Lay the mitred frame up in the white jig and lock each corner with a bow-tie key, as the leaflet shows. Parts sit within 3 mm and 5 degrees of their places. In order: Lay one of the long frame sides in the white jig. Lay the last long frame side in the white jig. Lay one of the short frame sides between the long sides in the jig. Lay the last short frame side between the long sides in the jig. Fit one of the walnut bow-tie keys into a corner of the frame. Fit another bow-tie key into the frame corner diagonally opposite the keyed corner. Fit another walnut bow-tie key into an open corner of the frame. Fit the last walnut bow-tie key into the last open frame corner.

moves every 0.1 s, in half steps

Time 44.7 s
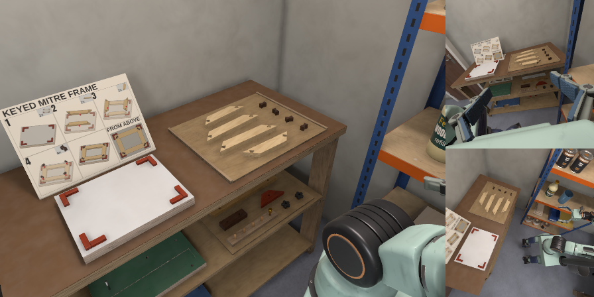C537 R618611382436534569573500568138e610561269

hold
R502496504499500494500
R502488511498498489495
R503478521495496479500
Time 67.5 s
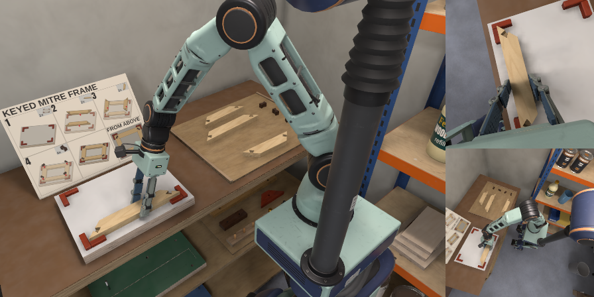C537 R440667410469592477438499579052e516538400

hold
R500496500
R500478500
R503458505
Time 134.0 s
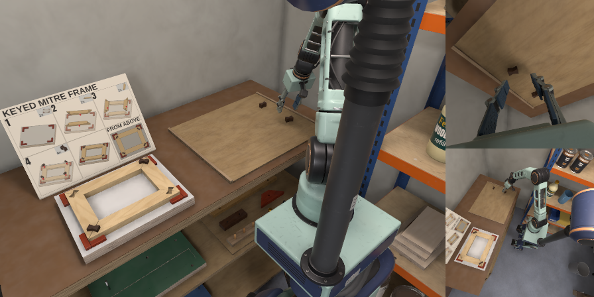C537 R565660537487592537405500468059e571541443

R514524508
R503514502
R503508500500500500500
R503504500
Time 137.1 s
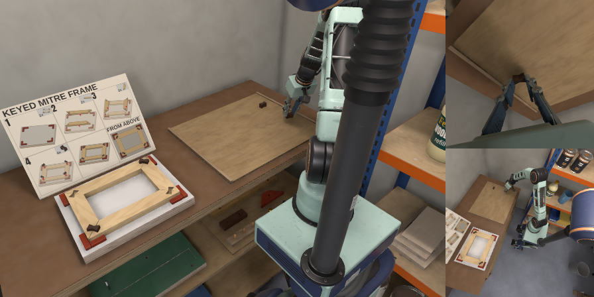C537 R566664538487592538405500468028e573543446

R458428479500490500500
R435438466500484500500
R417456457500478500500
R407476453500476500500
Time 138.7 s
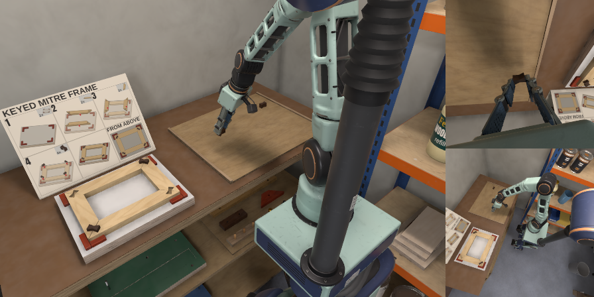C537 R496651487467592522445500417028e556528418

R434500412497476500500
R437500409500476500500
R442500409500478500500
R442498409499480502500
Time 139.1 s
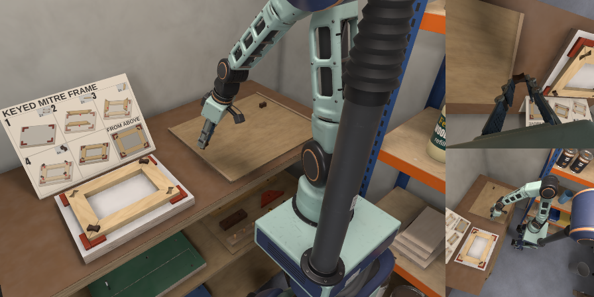C537 R482651467464592517459501409028e554527412

R445500408499480502500
R446500407497480500500
R447500405498478499500
R449502404500478500500
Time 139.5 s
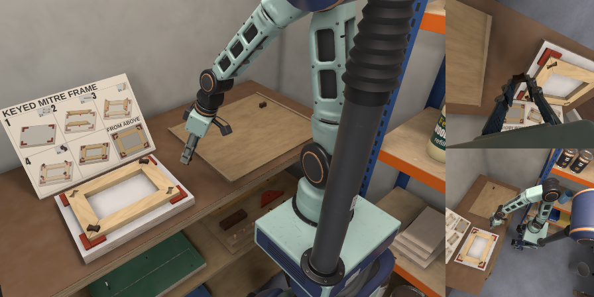C537 R470651446462592511474501403028e552526407

R450504405499480502500
R455506411499482502500
R461510426497484500500
R474510449497490500500
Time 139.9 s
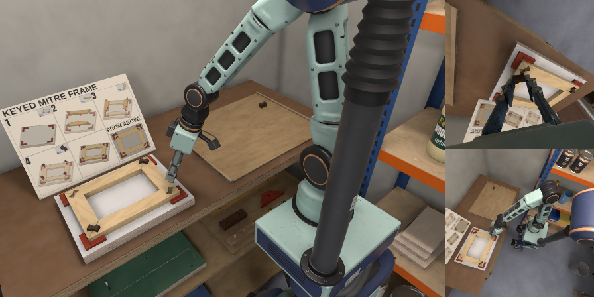C537 R462653428461592505486500401028e548526405

R485510470499494502500
R493508487
R497504495500498500500
R497502498
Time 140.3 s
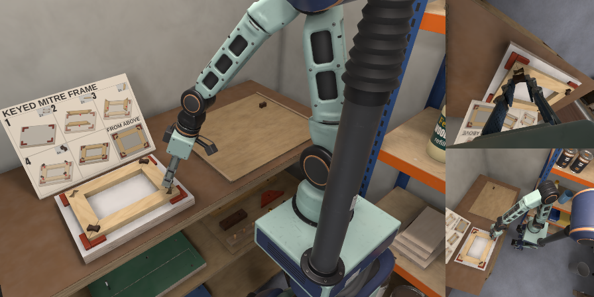C537 R460654426461592504488500401028e546527406

hold
hold
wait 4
R500502500
R500506500
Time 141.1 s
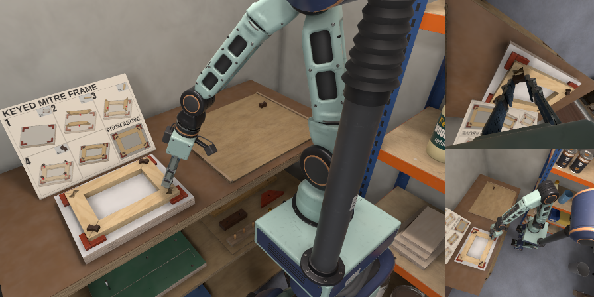C537 R460655426461592504488500401028e546527406

R500510500
R500512500
R500512500
R501512498
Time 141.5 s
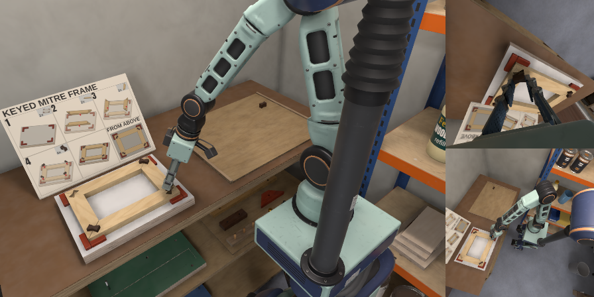C537 R460657426461592504488500401028e544527407

R501510498
R500510500
R499510502
R499508502
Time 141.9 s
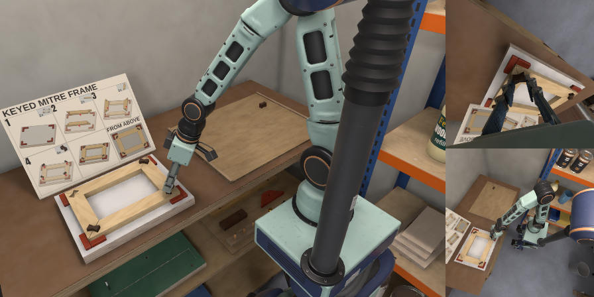C537 R460659426461592504488500401028e543528408

R500504500
R498504499
R500506500
R500508500
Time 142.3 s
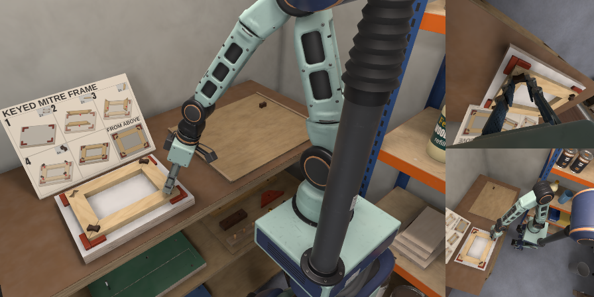C537 R460661426461592505488500401028e542528409

R500508500
R500510500
R500510500
R500506500
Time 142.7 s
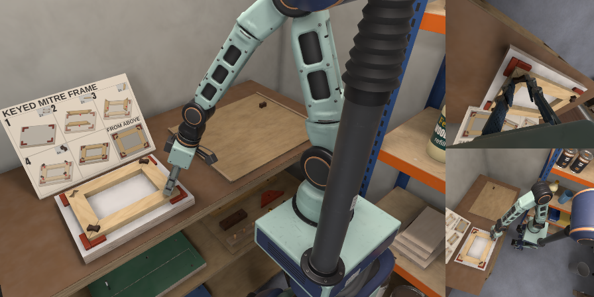C537 R460662426461592505488500401028e540529410

R500504500
hold
hold
R500500500
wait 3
R500500500500500500516
hold
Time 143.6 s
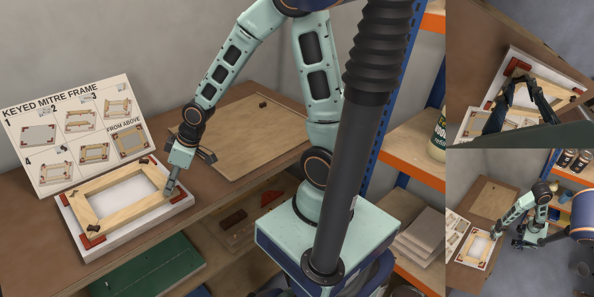C537 R460662426461592505488500401031e540529410

hold
hold
hold
hold
R500494503
